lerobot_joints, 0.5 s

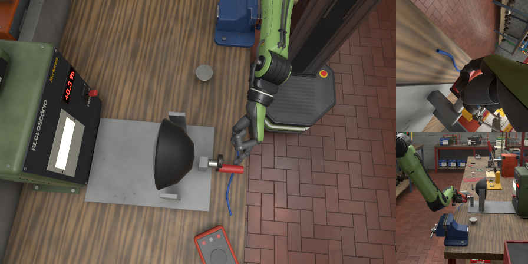R joints 5 27 82 -29 -69, 575 -447 961, 53 -80 -29, 69 60 -39, 0, tips 33 78 94, 30 109 121, 5 40 64, -10 38 59. Torso joints 865. Camera 739 -513 1627, -28 -1 -96, -8 100 2
{"j1.pos": 5.1, "j2.pos": 26.8, "j3.pos": 81.6, "j4.pos": -28.7, "j5.pos": -68.7, "grip.pos": 0, "thumb_x.pos": 32.7, "thumb_y.pos": 78.0, "thumb_z.pos": 94.3, "index_x.pos": 30.2, "index_y.pos": 108.6, "index_z.pos": 121.5, "middle_x.pos": 5.4, "middle_y.pos": 40.4, "middle_z.pos": 63.7, "ring_x.pos": -10.0, "ring_y.pos": 38.0, "ring_z.pos": 59.0, "t1.pos": 865.5}

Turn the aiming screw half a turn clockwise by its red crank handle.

{"j1.pos": 11.5, "j2.pos": 24.8, "j3.pos": 76.2, "j4.pos": -28.6, "j5.pos": -68.5, "grip.pos": 0, "thumb_x.pos": 32.7, "thumb_y.pos": 78.2, "thumb_z.pos": 94.8, "index_x.pos": 29.8, "index_y.pos": 112.0, "index_z.pos": 120.3, "middle_x.pos": 5.4, "middle_y.pos": 40.5, "middle_z.pos": 63.7, "ring_x.pos": -10.1, "ring_y.pos": 38.1, "ring_z.pos": 59.0, "t1.pos": 865.5}
